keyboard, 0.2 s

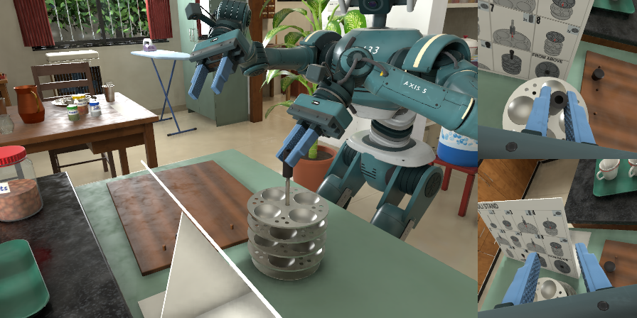R -65 127 656, -26 59 -76, -83 27 49, 45. L 83 243 597, -62 69 -37, -52 0 86, 18. Base. Camera 1270, -1 38 93, 100 3 0

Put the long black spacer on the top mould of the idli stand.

L> d1 f7 x17
